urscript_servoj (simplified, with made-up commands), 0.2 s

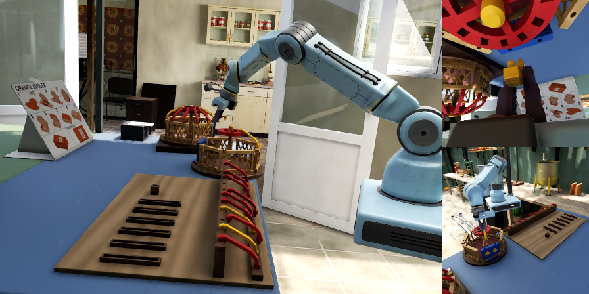R joints 4 56 -40 69 39 62 107, 721 -248 188, 38 1 -93, -3 100 0, 9. Torso joints 573. Base. Camera 188 1093 393, 35 -91 -21, -93 -37 7
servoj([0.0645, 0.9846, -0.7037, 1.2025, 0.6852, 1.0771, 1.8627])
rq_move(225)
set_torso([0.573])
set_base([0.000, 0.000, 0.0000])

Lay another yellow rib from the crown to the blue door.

servoj([0.0632, 1.0312, -0.7348, 1.1685, 0.7118, 1.0583, 1.9624])
rq_move(255)
set_base([0.000, 0.000, 0.0003])
